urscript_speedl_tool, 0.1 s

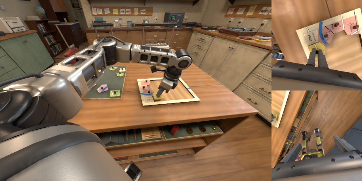R 285 66 29, 0 100 0, 78 0 -62, 110. L 127 341 364, -23 97 11, 44 0 90, 10. Base. Head 38 41. Camera 397, 0 66 75, 100 0 0

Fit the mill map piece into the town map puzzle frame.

speedl(in_tool([0.000, 0.000, 0.000, 0.00, 0.00, 0.00]), a=5) # right
rq_move(0) # right
speedl(in_tool([-0.017, 0.002, 0.033, 0.00, 0.00, 0.00]), a=5) # left
rq_move(254) # left
set_base([0.000, 0.000, 0.00])
set_head([0.00, 0.00])
